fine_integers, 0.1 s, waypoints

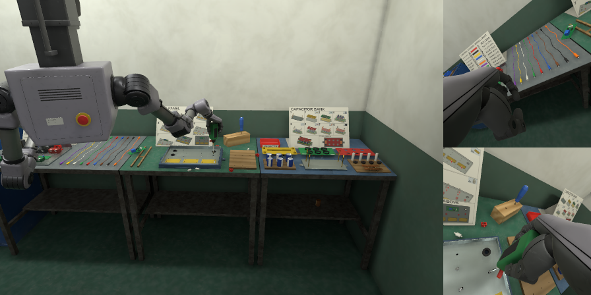R 599 -605 973, 3 3 -100, 54 -84 -1, 35, tips 16 20 124, 23 71 126, 5 71 125, -13 69 121, -32 65 109. L 459 309 1007, 0 0 -100, -100 0 0, 6, tips 16 -31 108, 22 -61 109, 5 -43 74, -11 -40 66, -27 -38 60. Base. Camera -1062 -329 1599, 90 -18 -40, -20 -98 -1
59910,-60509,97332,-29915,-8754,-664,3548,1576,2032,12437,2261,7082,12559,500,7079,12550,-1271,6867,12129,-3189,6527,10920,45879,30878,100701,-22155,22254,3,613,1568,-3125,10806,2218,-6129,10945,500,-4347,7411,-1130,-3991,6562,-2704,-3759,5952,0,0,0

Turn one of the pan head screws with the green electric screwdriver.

59898,-60572,97791,-29920,-8851,-637,2112,2023,6533,10526,2061,4579,11753,500,5687,12050,-1273,6355,12054,-3208,6516,10921,45813,30882,100609,-22190,22173,-7,597,1576,-3191,10806,2218,-6054,10941,500,-4342,7386,-1134,-3990,6571,-2726,-3729,5885,13,60,-4
